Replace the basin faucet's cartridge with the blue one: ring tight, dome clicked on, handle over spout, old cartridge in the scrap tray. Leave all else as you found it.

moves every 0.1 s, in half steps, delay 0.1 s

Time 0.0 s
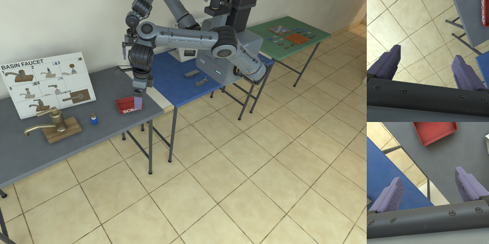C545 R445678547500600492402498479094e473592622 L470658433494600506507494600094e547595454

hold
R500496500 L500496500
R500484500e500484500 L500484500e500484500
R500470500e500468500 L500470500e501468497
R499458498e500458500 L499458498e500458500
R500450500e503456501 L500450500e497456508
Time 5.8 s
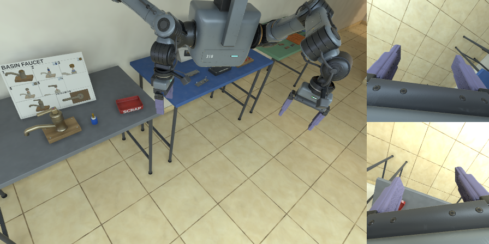C545 R495648416508600495471498404094e443563477 L610628386492600498415494552094e627565465

R468506483496518497500e496498513
R461508477495522496500e492500515
R452510473494528497500e491502518
R442512471494532497500e490502519
R432512473494536497500e487502523
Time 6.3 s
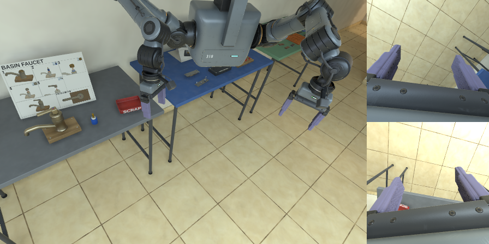C545 R485651410509599490451495413094e442563480 L610628386492600498415494552094e627565465

R423514473493538495500e487502527
R413518476492542493500e486504530
R402518477491544496500e484506531
R393520481489546497500e483508532
R384522490488550495500e483508536
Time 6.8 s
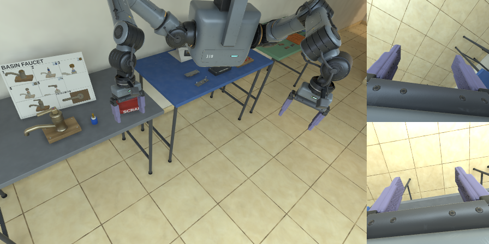C545 R461655403508597479421493439094e438564487 L610628386492600498415494552094e627565465

R376524499488552495500e484510538
R370528507489552497500e485512535
R367530518489552497500e485514535
R364532528487552498500e484514538
R365536539487552498500e484516538
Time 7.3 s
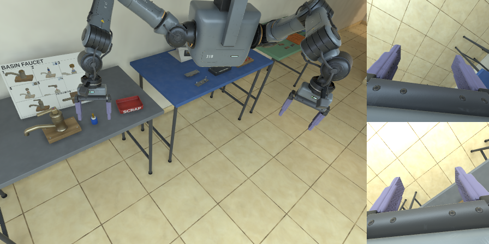C545 R425663405499594467401494485094e433567497 L610628386492600498415494552094e627565465

R368538549488552499500e485518537
R372538558490550498500e485520537
R380538567490546498500e486520534
R385540574491546500500e488518533
R394542578492544502500
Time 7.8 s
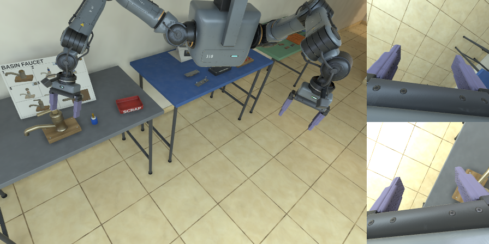C545 R390673421484591462405497532094e429572507 L610628386492600498415494552094e627565465

R407540580492540502500
R416538582494536501500
R424536580495534503500
R435534574495530503500
R446530569496526502500
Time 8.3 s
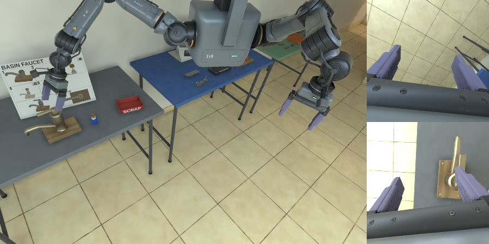C545 R366684443469588464423499564094e426577515 L610628386492600498415494552094e627565465

R457524561496522502500
R464520553496518502500
R473518543499514503500
R480514531499510503500
R488508520498506501500
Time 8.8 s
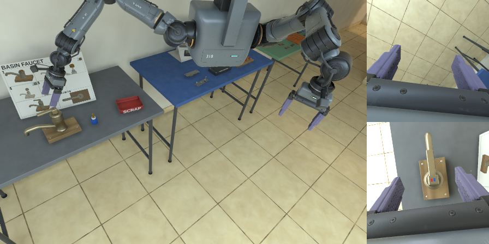C545 R356690457462587468435500576094e425581519 L610628386492600498415494552094e627565465

R496502509500504500500
R499500503
hold
hold
R501518497500498500462
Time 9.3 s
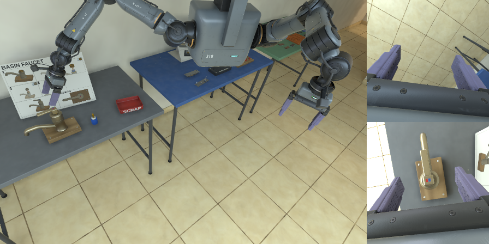C545 R355691459461587469437500578094e425581519 L610628386492600498415494552094e627565465

R502538495
R503552494
R501556493
R500556496
R501552497
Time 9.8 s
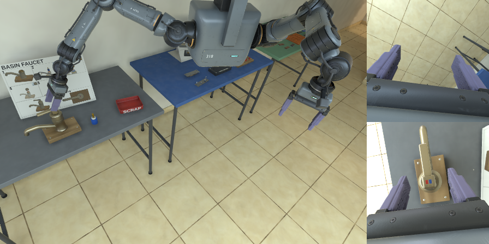C545 R355703458462587468437500577063e422587516 L610628386492600498415494552094e627565465

R500540500e491528491
R500528500
R501514502
hold
R500502500
